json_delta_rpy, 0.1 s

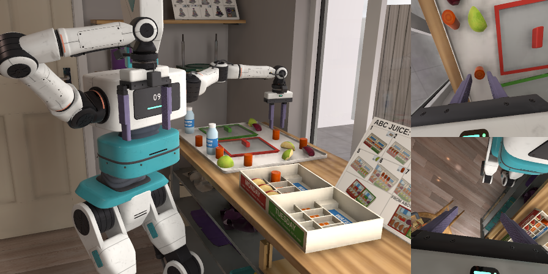R 316 -197 1098, 0 0 -100, 0 100 0, 128. L 126 786 874, 0 0 -100, -54 -84 0, 46. Base. Camera 1111 -876 1394, -63 72 -29, 75 66 0

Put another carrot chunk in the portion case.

{"left": {"position": {"x": -0.5, "y": 0.0, "z": -7.6}}}
